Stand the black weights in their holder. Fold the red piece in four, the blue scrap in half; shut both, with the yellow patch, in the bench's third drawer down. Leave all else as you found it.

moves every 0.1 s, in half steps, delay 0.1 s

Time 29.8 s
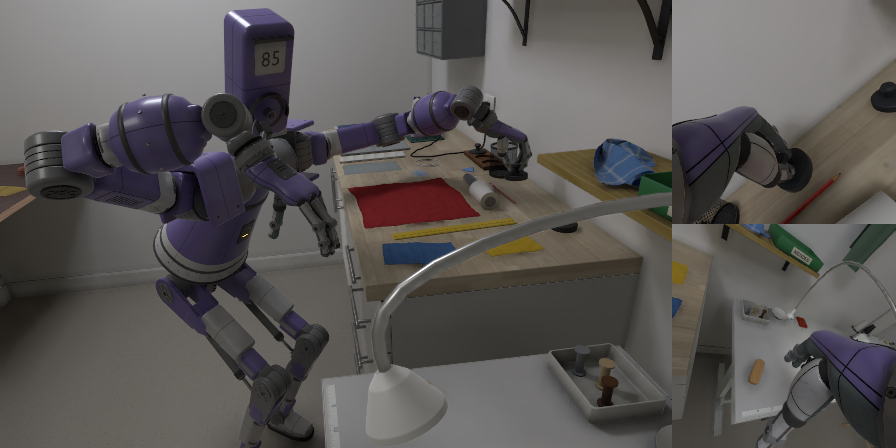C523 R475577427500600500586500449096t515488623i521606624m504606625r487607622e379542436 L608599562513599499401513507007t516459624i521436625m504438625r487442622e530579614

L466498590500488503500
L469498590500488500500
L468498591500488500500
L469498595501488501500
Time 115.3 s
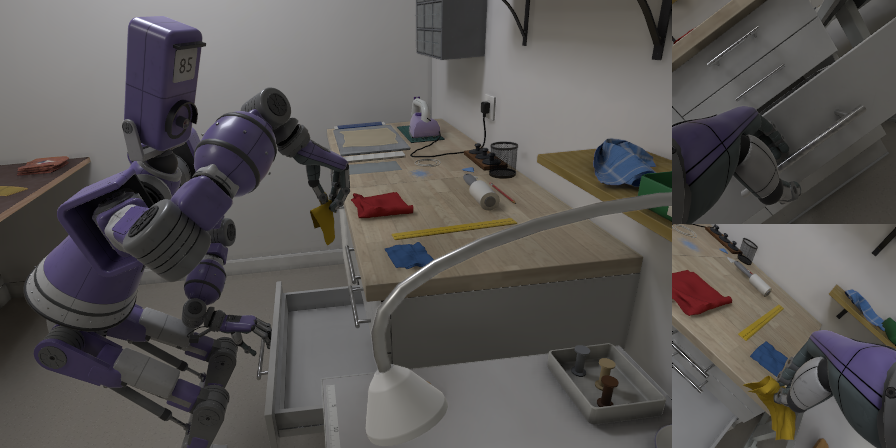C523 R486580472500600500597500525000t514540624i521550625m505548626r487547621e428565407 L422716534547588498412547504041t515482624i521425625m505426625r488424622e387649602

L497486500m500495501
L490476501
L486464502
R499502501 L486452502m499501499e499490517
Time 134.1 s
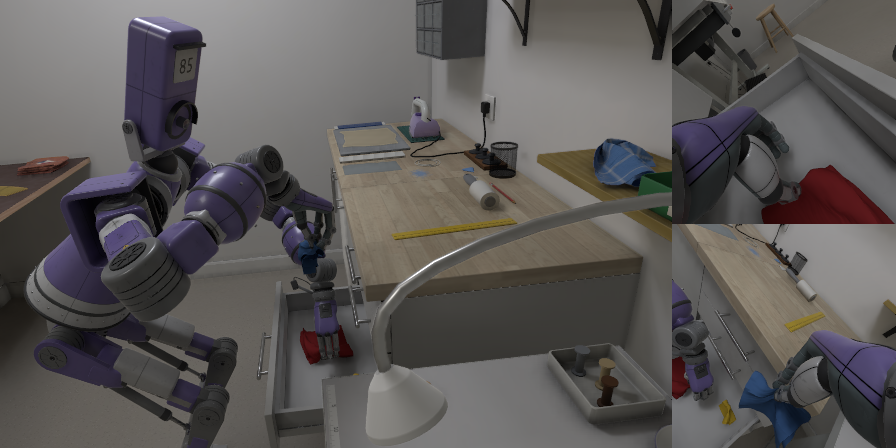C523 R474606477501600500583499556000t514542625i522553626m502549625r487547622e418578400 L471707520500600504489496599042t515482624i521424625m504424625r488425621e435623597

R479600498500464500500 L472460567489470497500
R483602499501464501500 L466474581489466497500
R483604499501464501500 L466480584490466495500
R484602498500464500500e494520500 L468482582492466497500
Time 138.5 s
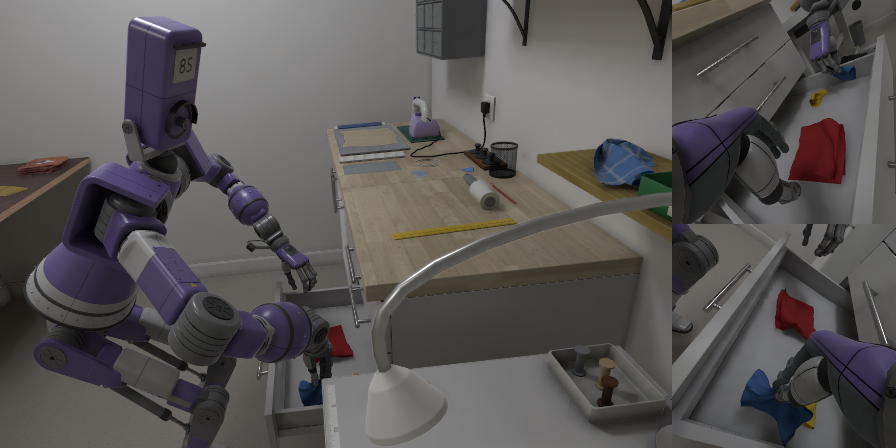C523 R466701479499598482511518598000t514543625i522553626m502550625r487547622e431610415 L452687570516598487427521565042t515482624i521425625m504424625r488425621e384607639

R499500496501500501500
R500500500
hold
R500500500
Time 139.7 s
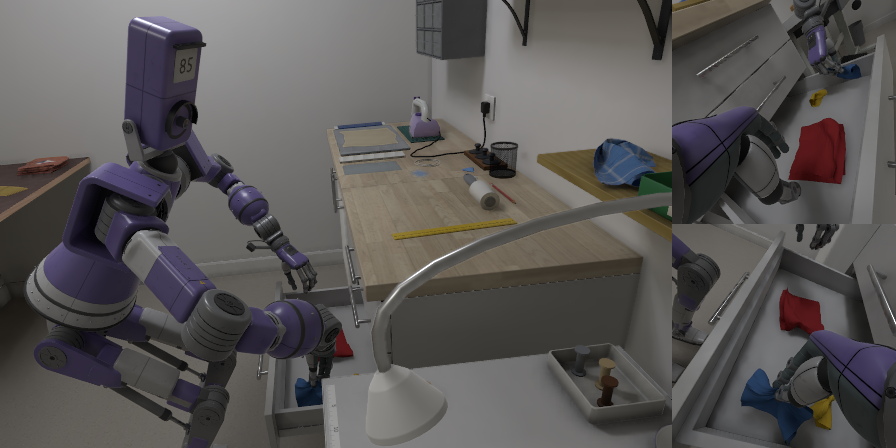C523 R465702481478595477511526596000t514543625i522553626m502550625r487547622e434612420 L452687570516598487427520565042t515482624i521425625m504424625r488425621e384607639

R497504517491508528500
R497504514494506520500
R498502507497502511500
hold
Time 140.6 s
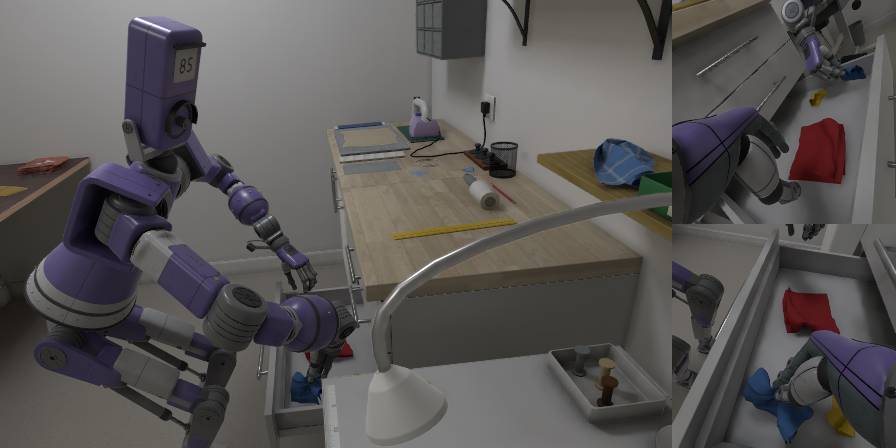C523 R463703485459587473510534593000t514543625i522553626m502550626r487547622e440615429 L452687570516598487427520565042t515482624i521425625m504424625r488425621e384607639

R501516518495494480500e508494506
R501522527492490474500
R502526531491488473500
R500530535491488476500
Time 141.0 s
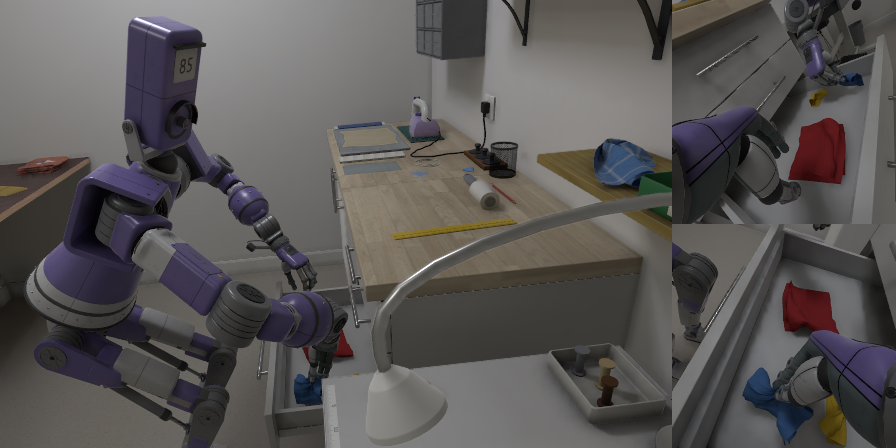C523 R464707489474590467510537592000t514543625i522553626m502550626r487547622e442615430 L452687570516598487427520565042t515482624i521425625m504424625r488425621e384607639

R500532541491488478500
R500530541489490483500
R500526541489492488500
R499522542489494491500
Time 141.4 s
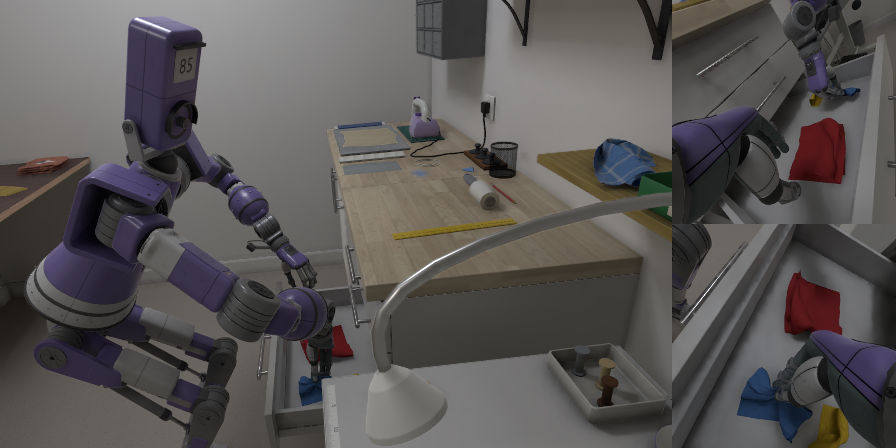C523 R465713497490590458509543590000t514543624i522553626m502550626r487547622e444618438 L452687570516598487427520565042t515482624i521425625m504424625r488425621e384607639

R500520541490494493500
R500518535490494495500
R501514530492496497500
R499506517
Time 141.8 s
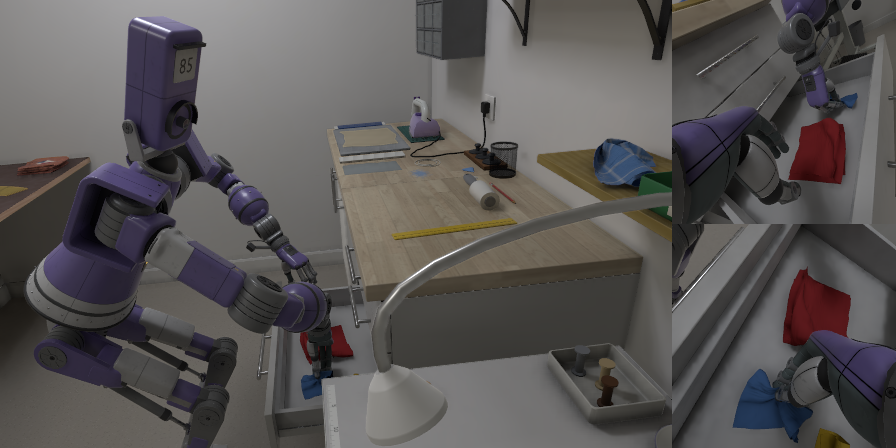C523 R465717505496587451507549587000t514543624i522553626m502550626r487547622e446622449 L452687570516598487427520565042t515482624i521425625m504424625r488425621e384607639

R500502506
hold
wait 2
R501498501t505531484i497479490m502491495r500501500
R500496503t503514493i498492496m501501498r500509501
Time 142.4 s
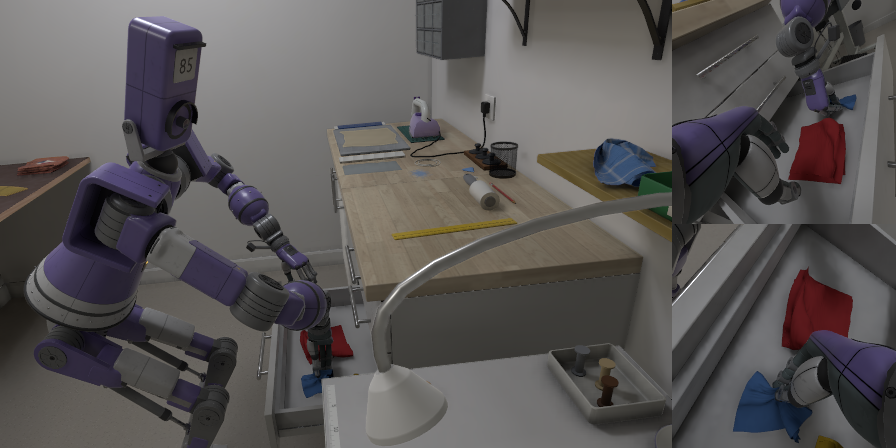C523 R465718507496586450507550586000t514543624i522553626m502550626r487547622e447623452 L452687570516598487427520565042t515482624i521425625m504424625r488425621e384607639

R500496506507500499500t502492499i499508499m502513500r499514501
R501496507516500499500t502482500i499513499m502513500r500516500e499494482
R500498508524500499500t502479501i500516499m502517500r501511499
R500498508531500498500t500486501i500511500m501510500r501509499
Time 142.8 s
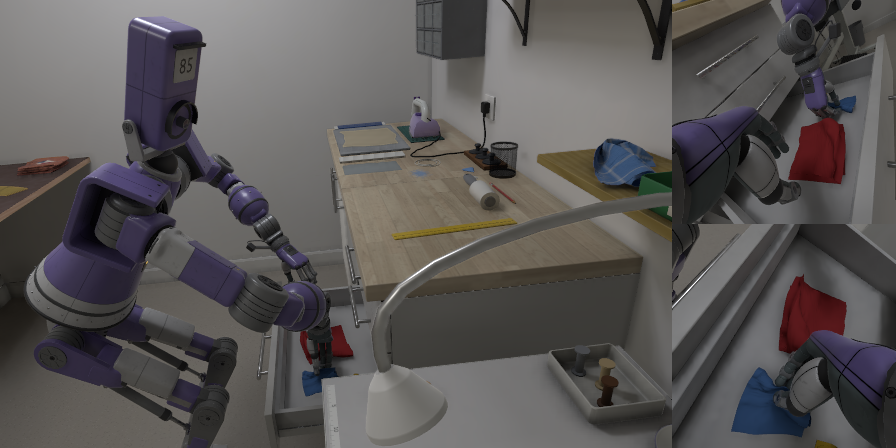C523 R465717508497590457507543590013t515533624i521562625m504562625r487562622e446622450 L452687570516598487427520565042t515482624i521425625m504424625r488425621e384607639

R500498508535500497500t500495500i500504500m500505500
R501498507535500497500t500501500
R500486508533500500500t500501500i500499500
R501470507530500499500
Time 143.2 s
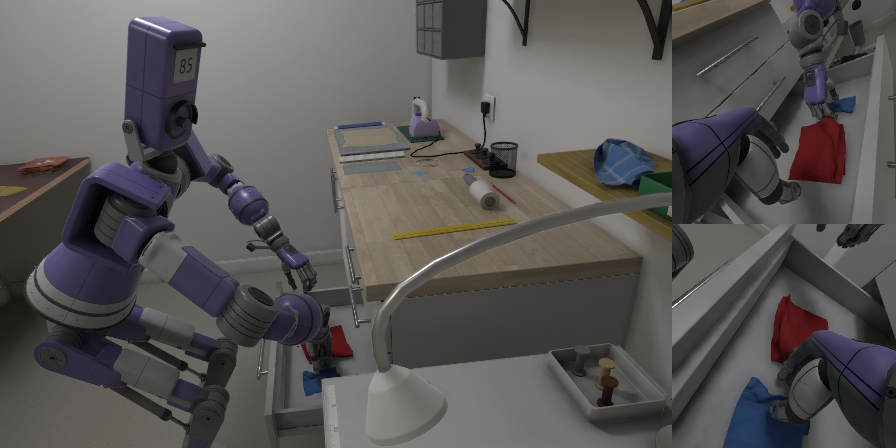C523 R465717511499598481507519598029t515525624i521569625m504569625r488568621e442623442 L452687570516598487427521565042t515482624i521425625m504424625r488425621e384607639

R501448504523500498500
R500432500517504498500
R499430490513514499500
R498438480510522499500e480472447
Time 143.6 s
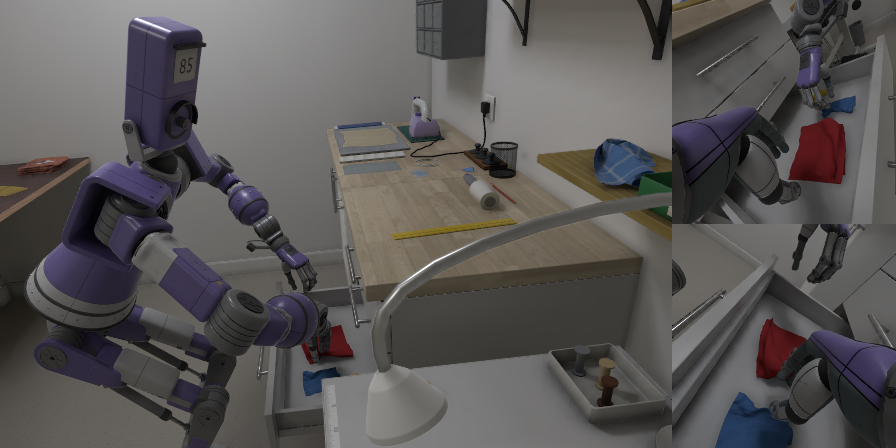C523 R465704512500600497510503599028t515525624i521568625m504569625r488568621e439620432 L452687570516598487427521565042t515482624i521425625m504424625r488425621e384607639

R498454472507530499500
R497468467506534500500
R495476466504536499500
R497478467504534499500
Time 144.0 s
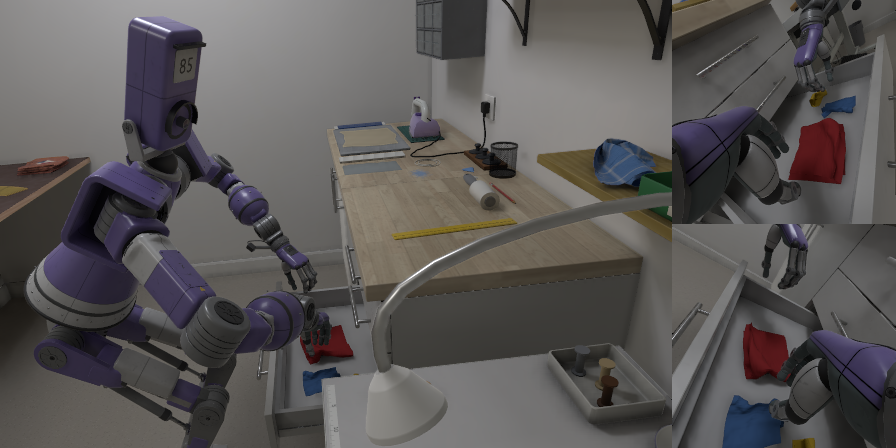C523 R465695506501600502533497594028t515525624i521568625m504569625r488568621e433616421 L452687570516598487427521565042t515482624i521425625m504424625r488425621e384607639

R498480469504530499500
R499484476501524499500
R499492487500514500500
hold
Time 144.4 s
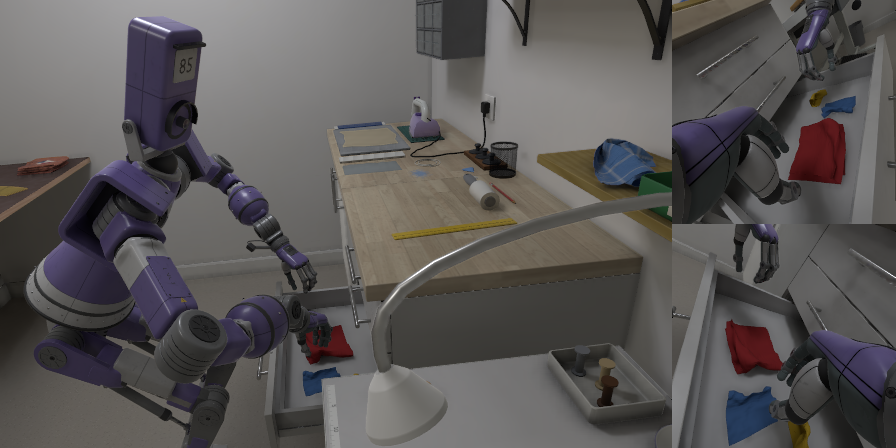C523 R464691501503600504551495586028t515525624i521568625m504569625r488568621e424618414 L452687570516598487427521565042t515482624i521425625m504424625r488425621e384607639

R500500500
R500500500500500500500
R500502503 L497500500499498499500t500497500i500502500m500503500r500502500
R498508516496494501500 L480500499497490497500t500491500i500508500m500509500r500508500
R498514527490486504500 L463502499497484494500t500488500i500511500m500512500r500512500
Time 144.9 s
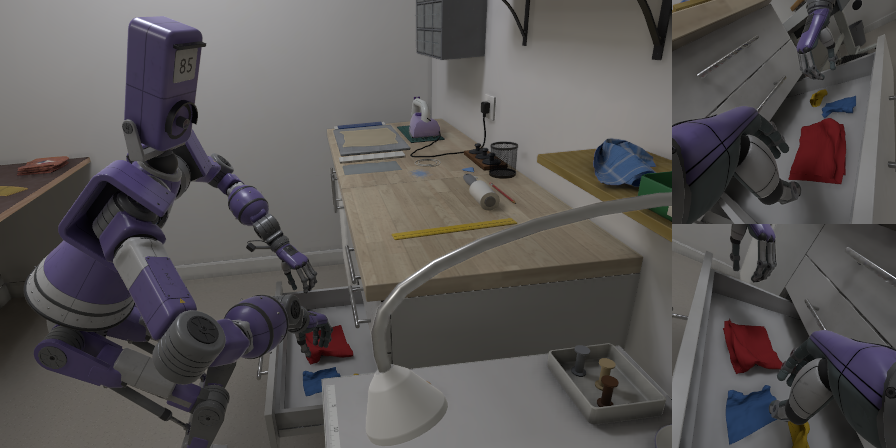C523 R464691500503600504552495585028t515525624i521568625m504569625r488568621e423618414 L452687570516598486427521565041t515481624i521425625m504425625r488425621e383607639

R499518537487482504500 L453502497495478491500t500489500i500511500m500512500r500512500e434516494
R499518540486480505500 L451502497495476489500t500490500i500511500m500511500r500511500e431514491
R497520544483478505500 L445502497495474489500t500492500i500504500m500506500r500505500e421514486
R497524549483476505500 L436500497495470489500t500498500i500505500m500504499r500504500e403520473
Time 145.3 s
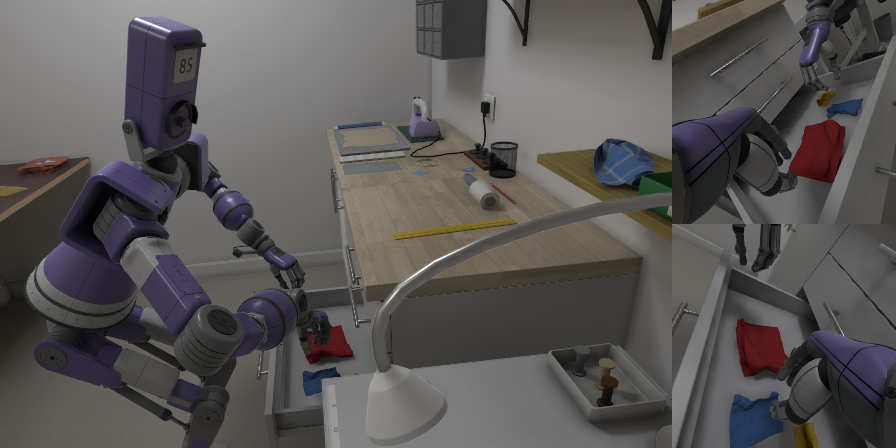C523 R464695507499600496541504591028t515525624i521568625m504569625r488568621e431620422 L443687569524596486419528552015t515468624i521438625m504439626r488438622e370610638

R496528554481474507500 L431502496493468487500t500499500i500502500e377526454
R495530556479472506500 L428506496493466484500t501493497i500506498m500504498e352532425
R497530552481476507500 L434512499495468486500t500498500i500502500m500501500e350528402
R497530538487482504500 L448524500496474487500t501491497i500505498m500502499e373530389
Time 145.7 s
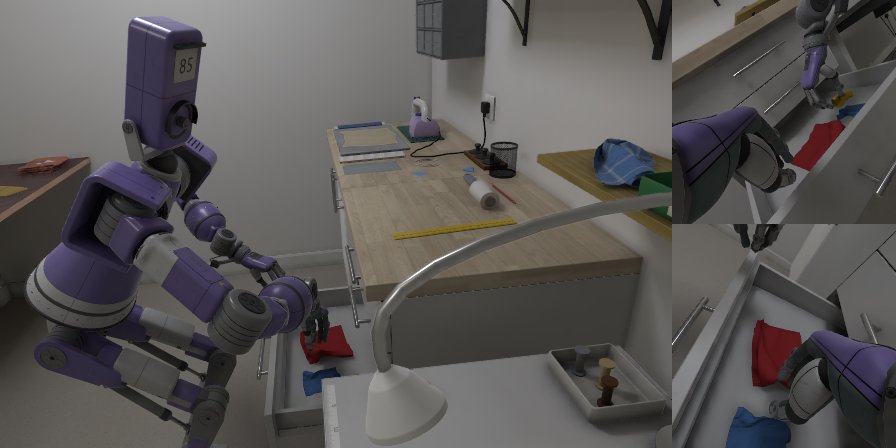C523 R463701518497598481522519596028t515525624i521568625m504569625r488568621e441622437 L430687569536592488413538531006t515464624i521443625m504443625r488442622e345616628

R499530520491488503500 L465538500498482489500t501483493i500509496m500504498e407532390
R498534513494492503500 L470550498498486489500t499503501i500498501m500499501e449528422
R500536503497496500500 L482564498498490489500t500497499i500502500m500500501e510528485
R502540496 L492572497498496489500t500505502i500499501m500497502e543536514
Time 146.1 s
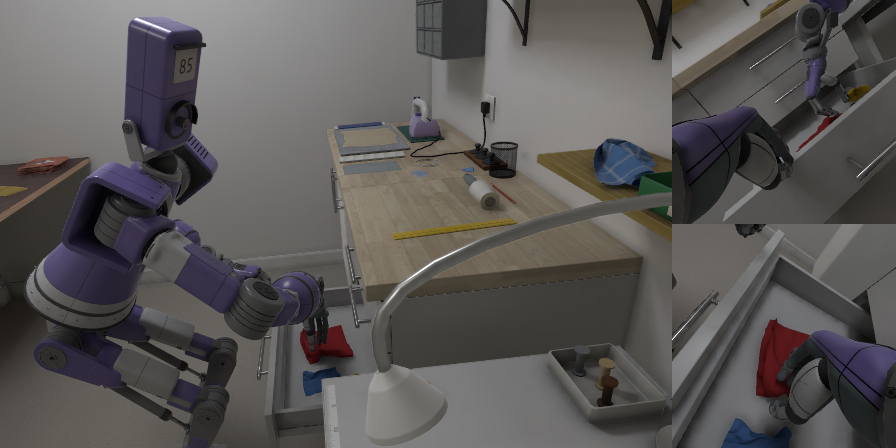C523 R463707524497596473511527596028t515525624i521568625m504569625r488568621e444624449 L421695569546589492413546515000t515456621i521446624m504446623r488442622e324622607

R502536493 L499560499499498490500t500505502i500498501
R499530490 L499542499
R500526489500500500500 L499522499500500497500
R502522490
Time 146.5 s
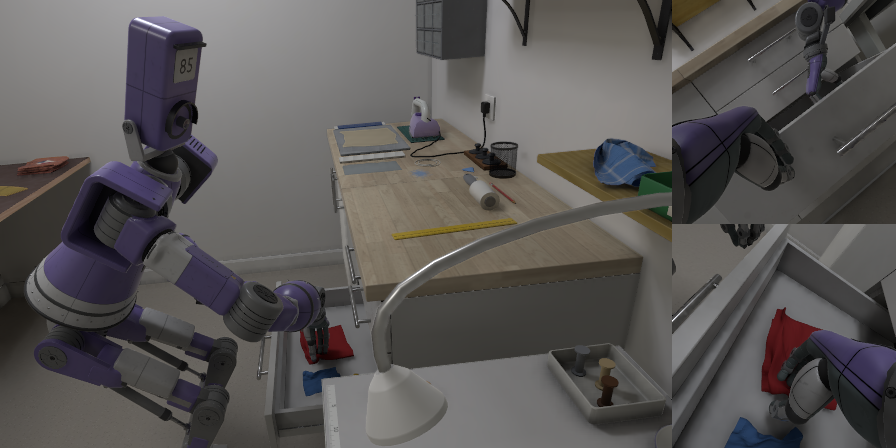C523 R463715522497596472511528595028t515525624i521568625m504569625r488568621e443628450 L420708569552585493416553512003t515462624i521443625m504444625r488442622e332629609

R500514494
R500500497
R500482497
R502466496e510480482
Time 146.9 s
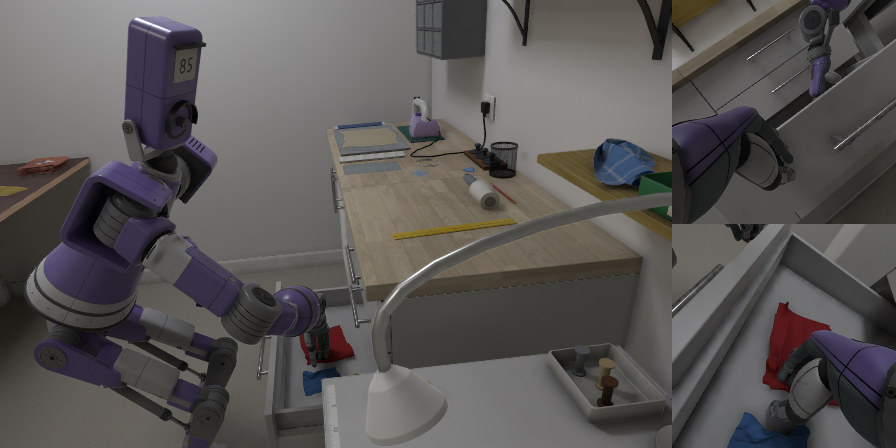C523 R463718521497596472511528595028t515525624i521568625m504569625r488568621e442629450 L420708569553585493416553512005t515463624i521443626m504443625r488442622e332629609

R502450487504504499500e508472465
R502438476509512497500
R502440465513520496500
R503448456519524493500
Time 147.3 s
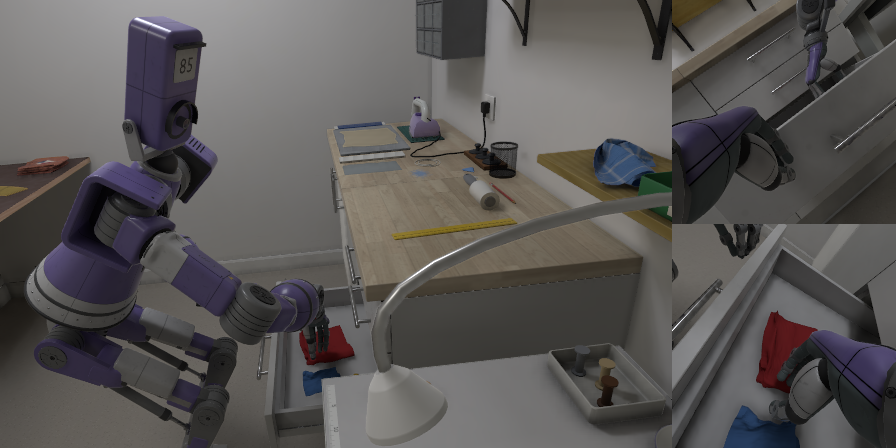C523 R463708518497597475515525596028t515525624i521568625m504569625r488568621e443624443 L420708569553585493416553512005t515463624i521443626m504443625r488442622e332629609

R503460453521526494500
R501464452520528495500
R503464453520530495500
R501466455520528495500
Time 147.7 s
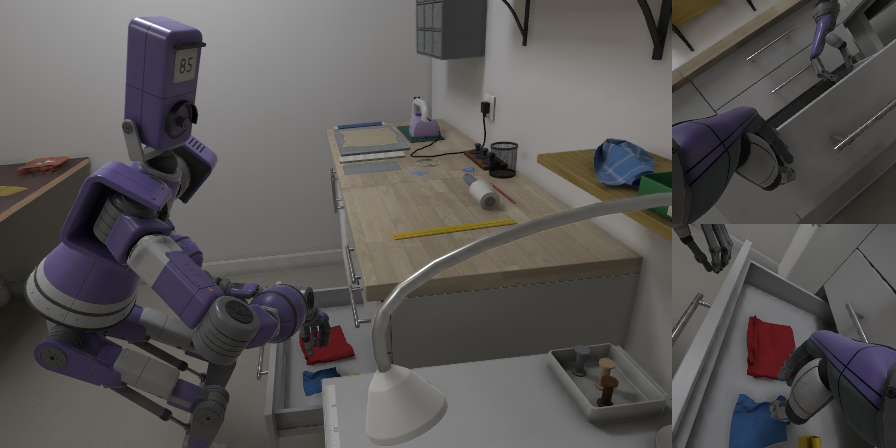C523 R464698509499600490534510593028t515525624i521568625m504569625r488568621e434620425 L420708569553585493416553513005t515463624i521443626m504443625r488442622e332629609

R501472460517522495500
R502478468514518495500
R502488484507510496500
hold
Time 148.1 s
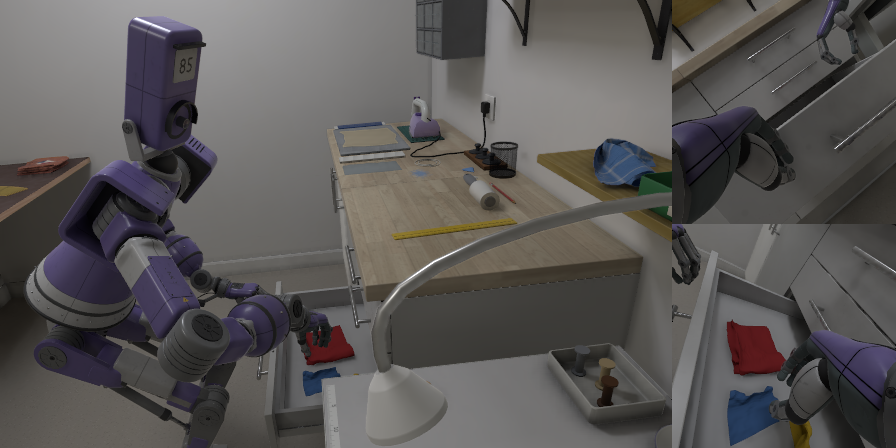C523 R464691501502600504551496586028t515525624i521568625m504569625r488568621e424618414 L420708569553585493416553513005t515463624i521443626m504443625r488442622e332629609

R500500500
hold
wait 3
L500502500
hold
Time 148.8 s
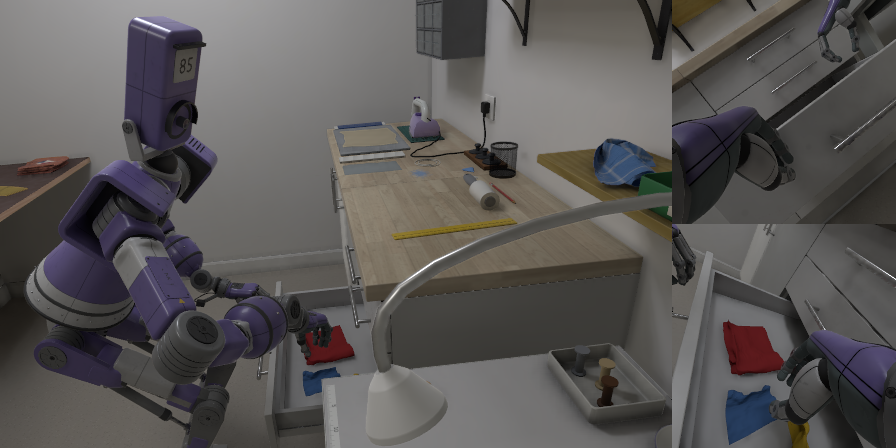C523 R464691500503600504552495585028t515525624i521568625m504569625r488568621e423618413 L420708569553585493416553513005t515463624i521443626m504443625r488442622e332629609

hold
R499498499500502500500
R499490493500512500500
R502478484501522499500 L501500501
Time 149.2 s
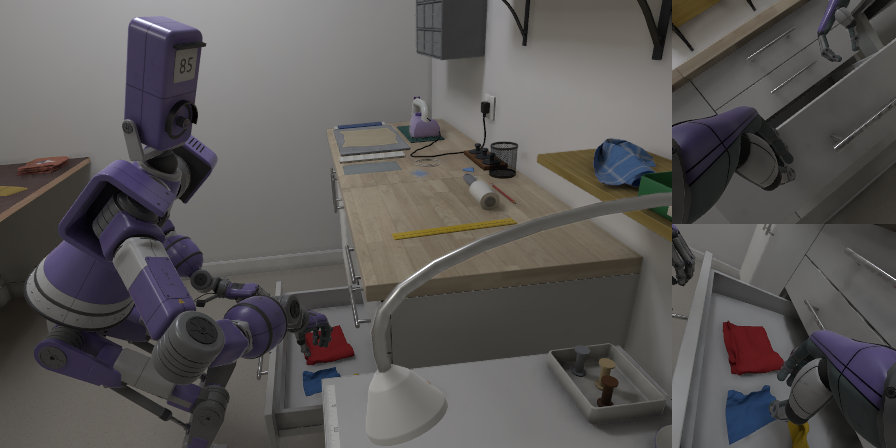C523 R464690500503600504553495585028t515525624i521568625m504569625r488568621e423618413 L420709569553585493416553512005t515463624i521443626m504443625r488442622e333629609

R502466479501530499500 L513500502499498499500
R502462473501534499500 L525500501
R502460473503536497500e475490479 L534500501500498497500
R502460473503536497500 L538500503502496496500
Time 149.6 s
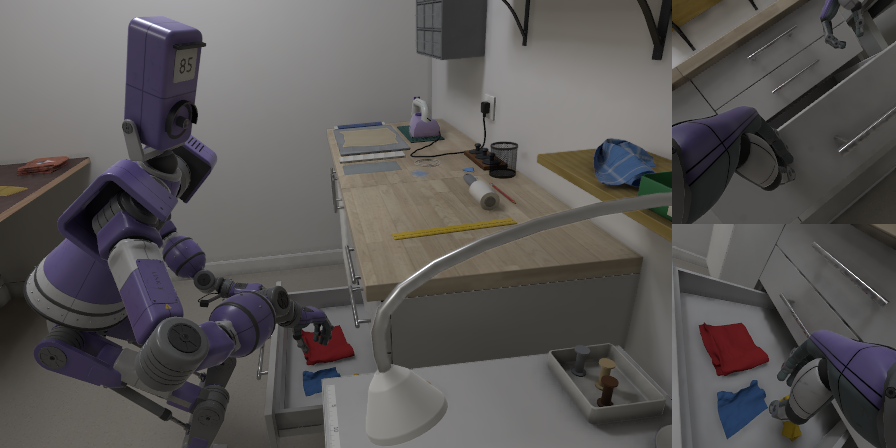C523 R465683495505600504571493570028t515525624i521568625m504569625r488568621e417618409 L424709569553584493417554511004t515463624i521443626m504445625r488444621e334630608

R501466477501532499500 L555500506500494494500
R501474483501524499500 L571500508499494493500m499496501r499497501
R502484490500514500500 L585500508500494492500m499495502r499496501
R502496496 L587500508500494492500m499494502r499495502e538544470
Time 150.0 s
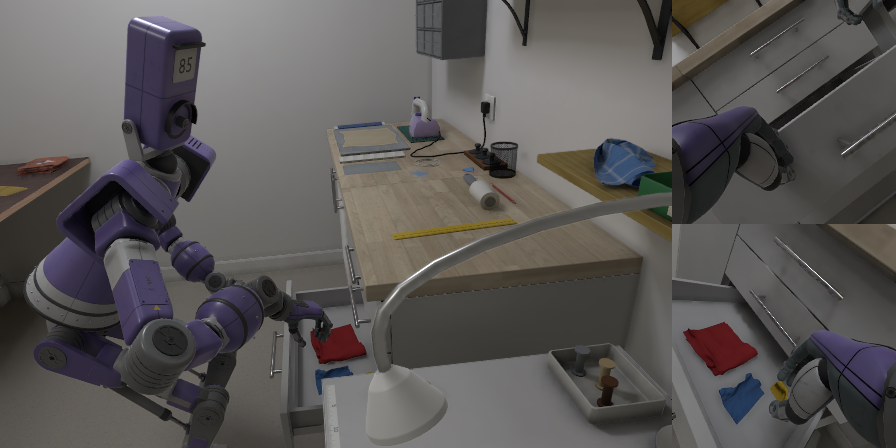C523 R465676490508600505584491553028t515525624i521568625m504569625r488568621e413616406 L435709569558582495419558508003t515463624i521443626m504447624r488445621e337636605

L590500508500492492500m499493503e542544469
L587498508500492492500e546540473
L587498508500492492500m499493503r499497501
L587498508500492492500
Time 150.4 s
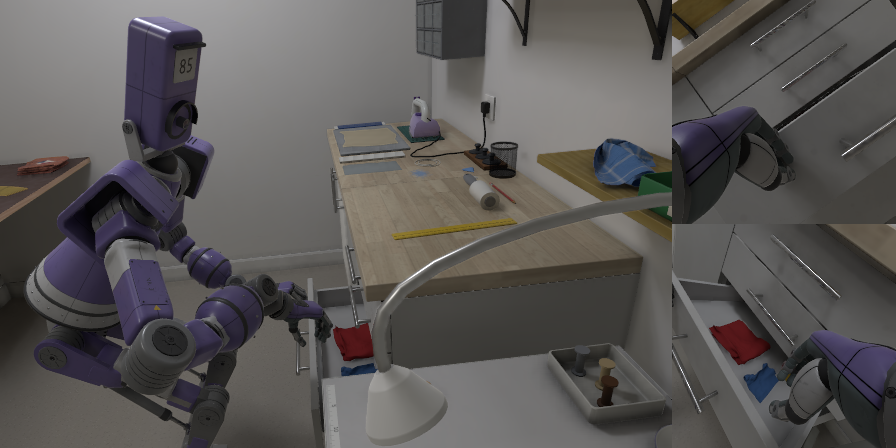C523 R465676490507600504585492552028t515525624i521568625m504569625r488568621e413616406 L453709571563578498422563504004t515463624i521443626m504446624r487442622e346645599

L587498508500494492500m499492503
L587498508500494492500m500492502r500499500
L589498510500492492500
L589500507500492492500r501501499
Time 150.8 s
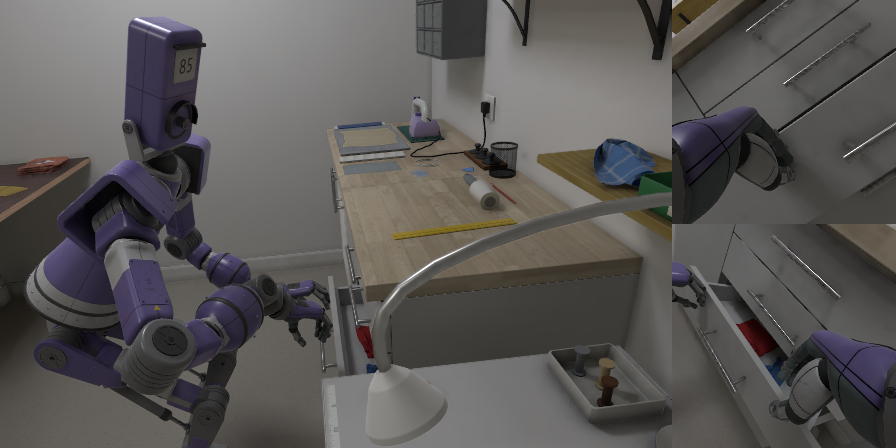C523 R465676490507600504585492553028t515525624i521568625m504569625r488568621e413616406 L471709572567574501426567500004t515463624i521443626m504445625r487440622e359652595

L588498505500492492500m499491503r501502499
L583498507499494493500e571512477
L566498506499496496500m499491504
L551498507
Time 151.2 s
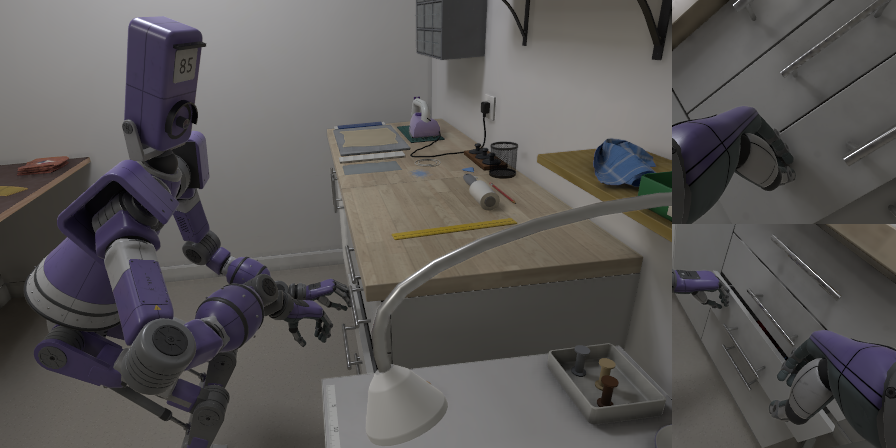C523 R465676490507600504585492553028t515525624i521568625m504569625r488568621e413616406 L489709573571570504430571496005t515463624i521443626m504443625r488442621e375655590

L538500503m500494502
L528500501500500500500m500501499
L520500501m500499500
hold
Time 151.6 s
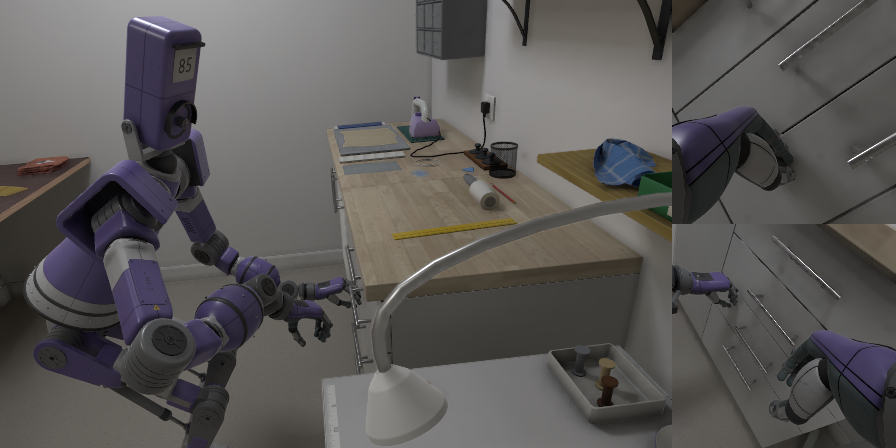C523 R465676490507600504585492553028t515525624i521568625m504569625r488568621e413616406 L495708574572569505431573495003t515463624i521443626m504447624r488442621e382656589

Lm500492504
L508504500m500490504
Lm500489505
Lm500488505
Lm500487505
R503502500 Lm500486505
hold
Lm500485506
Lm500484506
Lm500483506
L504500499501502504500t500505500i500495500m500477505r500495500
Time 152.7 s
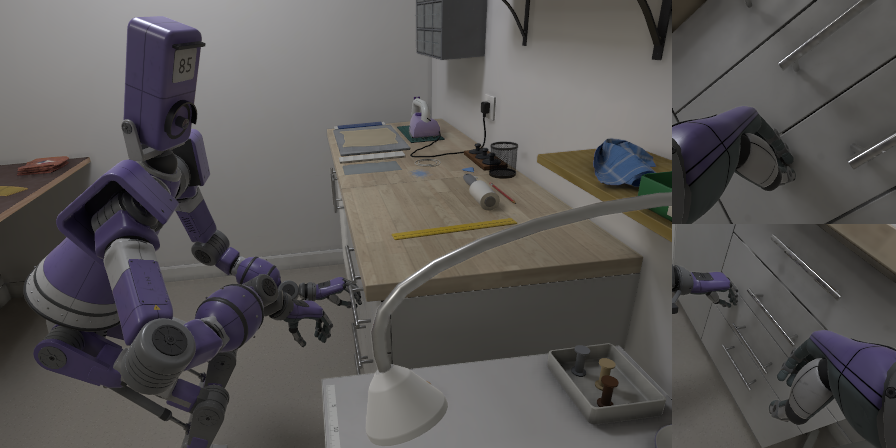C523 R465676490507600504585492553028t515525624i521568625m504569625r488568621e413616406 L495708574572569505431573495003t515463624i521443626m504447624r488442621e382656589

L492492497500504508500t500511500i500489500m500470503r500489500
L480482497500506511500t500512500i500489500m500468502r500489500
L475474499501508510500i500492500m500471500r500492500
L472474499501508510500
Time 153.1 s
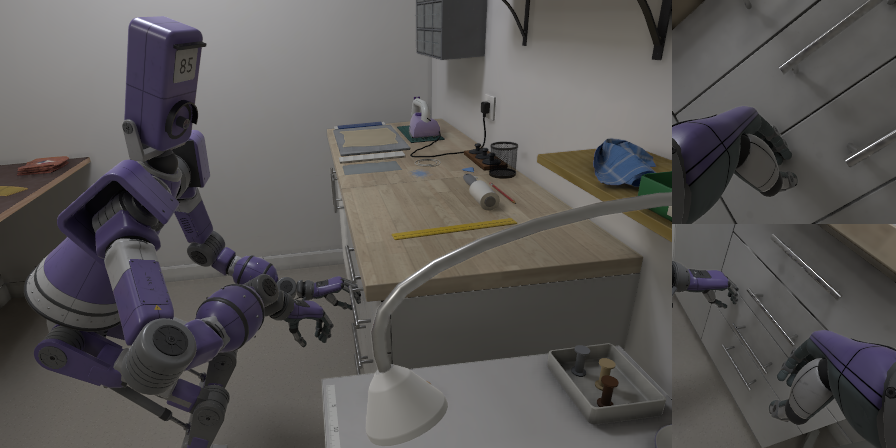C523 R465676490507600504585492553028t515525624i521568625m504569625r488568621e413616406 L492707573569572503428569496024t515472624i521434626m504431626r488433621e377656588

L472476496500508511500m500489499e444514426
L465472495500508511500m500504500e445518354
L448468500501508513500m500516500
L433474502501508518500m500518500e455492402
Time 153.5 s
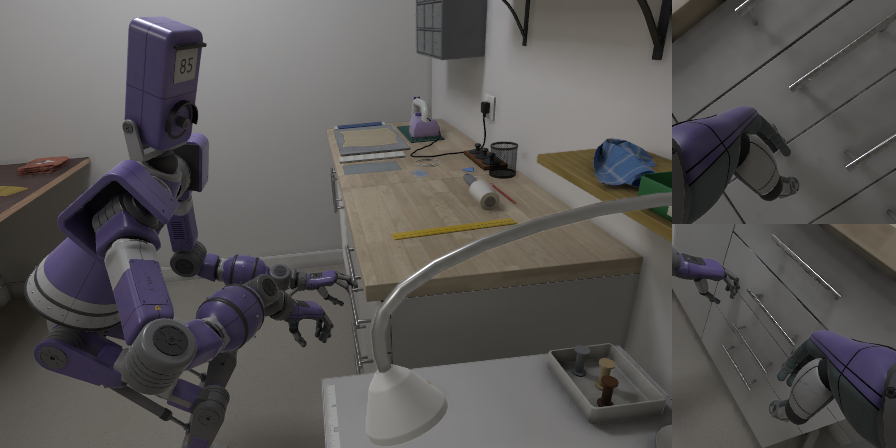C523 R465676490507600504585492553028t515525624i521568625m504569625r488568621e413616406 L486701572564577499423564501040t515476624i521431626m504412626r488430621e366658572

L445476503499508517500m500513499e461488471
L460480502500506514500e469492499
L479488501
L493496498500502503500
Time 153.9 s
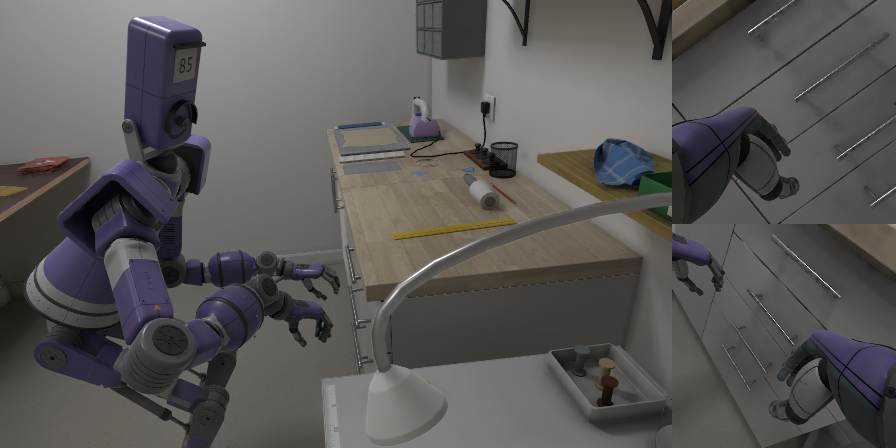C523 R465676490507600504585492553028t515525624i521568625m504569625r488568621e413616406 L474696573554584496416554505031t515476624i521431626m504430625r488430621e357657559

hold
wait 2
L500500500
hold
L501498499
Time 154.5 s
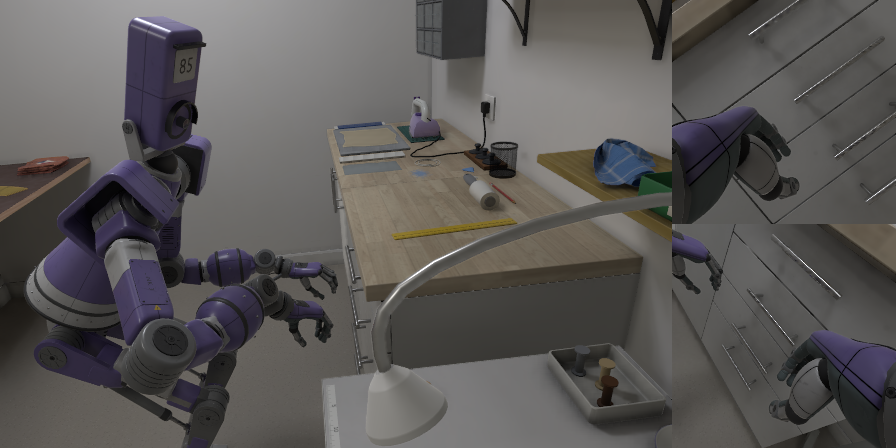C523 R465676490507600504585492553028t515525624i521568625m504569625r488568621e413616406 L473696573553585496415553506031t515476624i521431626m504430625r488430621e357657559

hold
hold
hold
hold
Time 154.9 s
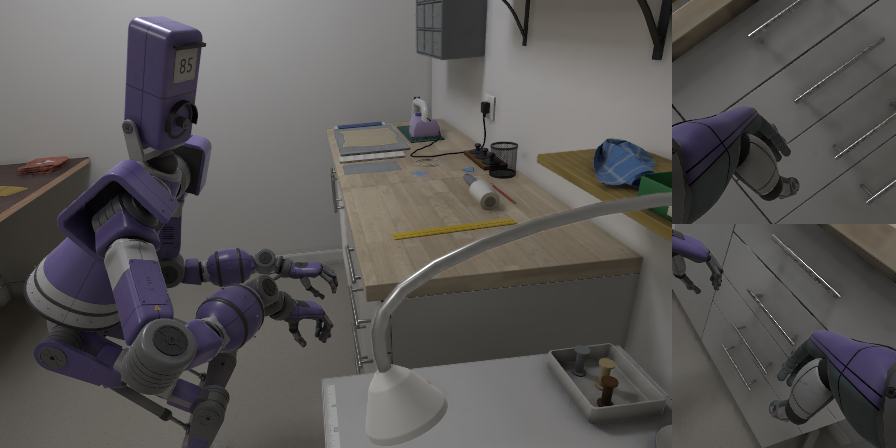C523 R465676490507600504585492553028t515525624i521568625m504569625r488568621e413616406 L473695573553585496415553506031t515476624i521431626m504430625r488430621e357657559

hold
hold
hold
hold
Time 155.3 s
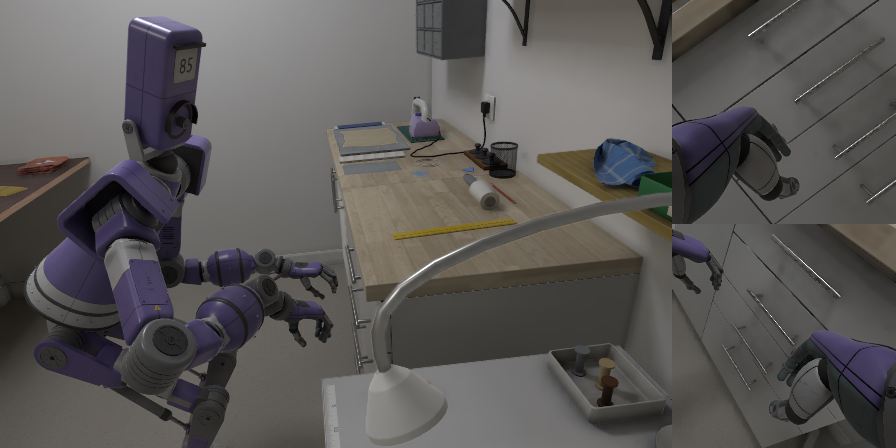C523 R465676490507600504585492553028t515525624i521568625m504569625r488568621e413616406 L473695572553585496415553506031t515476624i521431626m504430625r488430621e357657559

hold
hold
hold
hold
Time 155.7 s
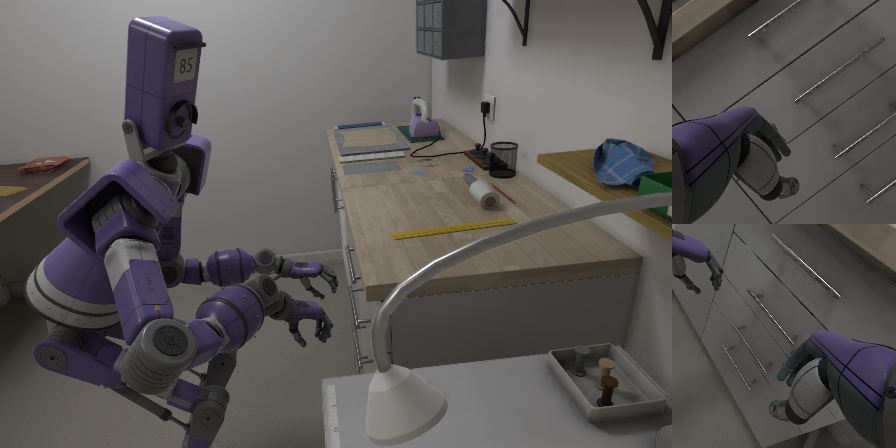C523 R465676490507600504585492553028t515525624i521568625m504569625r488568621e413616406 L473695572553585496415553506031t515476624i521431626m504430625r488430621e357657559

done
